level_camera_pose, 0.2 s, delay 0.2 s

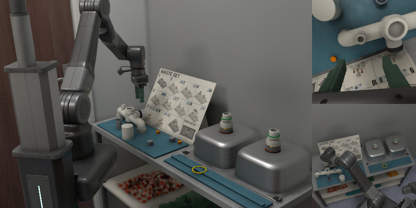R -110 610 1868, 0 100 0, -32 0 95, 59. Base. Camera 781, -2 33 95, 100 5 0
R473653717500600500468500595059 B500500500

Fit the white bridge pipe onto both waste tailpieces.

R457657730500600500450500587059
